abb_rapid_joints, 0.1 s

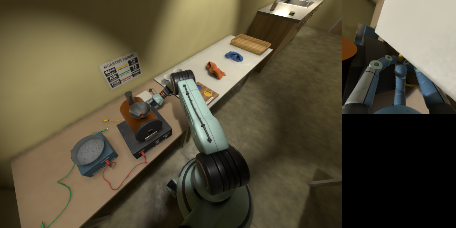R joints 29 73 62 63 80 34, 562 -91 45, 19 86 -47, -6 -47 -88, 8, tips 0 -11 147, -2 6 143, 18 -7 98. Torso joints 281. Base. Camera 24 160 772, 42 -40 -82, -68 -73 0
MoveAbsJ [28.6,72.9,61.8,62.8,80.1,34.3], vmax, fine, tool0;
g_MoveTo 8.4;
Set_thumb [0.0,-10.9,147.5];
Set_index [-2.2,5.9,142.9];
Set_middle [17.9,-7.4,97.6];
Set_torso [281.4];
Set_base [0.0,0.0,0.0];

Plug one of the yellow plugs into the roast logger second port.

MoveAbsJ [28.5,72.9,61.1,61.8,80.4,35.7], vmax, fine, tool0;
g_MoveTo 0.0;
Set_thumb [0.0,2.9,140.3];
Set_index [2.8,-6.0,142.5];
Set_middle [16.2,-8.0,99.2];
Set_base [0.1,0.0,0.0];
